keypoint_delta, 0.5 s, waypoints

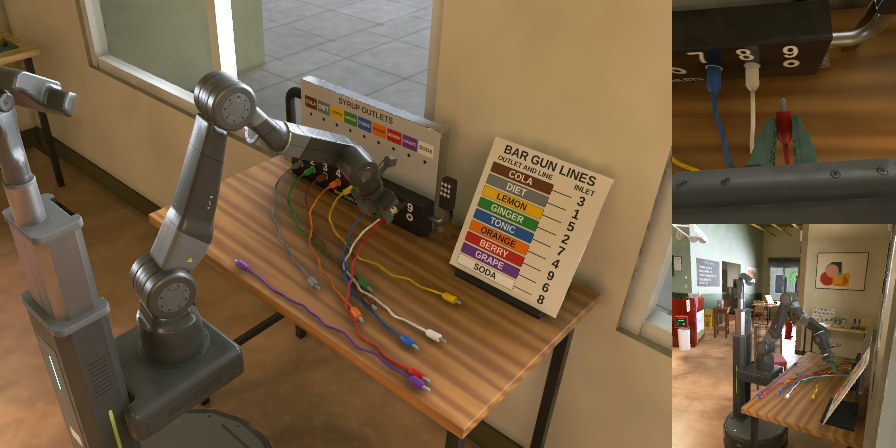R 125 971 1482, 34 86 38, 74 1 -67, 16. Base. Camera 1061, 0 56 83, 100 0 0

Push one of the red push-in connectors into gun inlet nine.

R531528517517499486493499507 B500500500
